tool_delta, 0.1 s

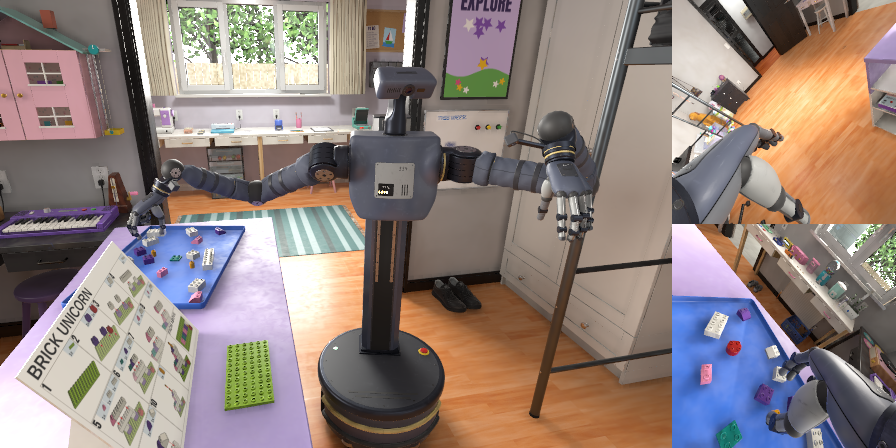R -613 504 1203, 1 100 1, -86 1 -52, 54, tips 15 12 124, 24 81 125, 6 82 125, -10 40 67, -22 39 60. L 475 312 801, 0 100 0, 5 0 100, 96, tips 15 12 123, 21 -106 124, 4 -106 125, -13 -107 122, -28 -104 102. Base. Camera 614, 0 36 93, 100 0 0

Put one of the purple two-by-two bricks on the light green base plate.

R494515535499500497495t500503500i500498500m500498500r500500500l500500500 L500500500 B500500500
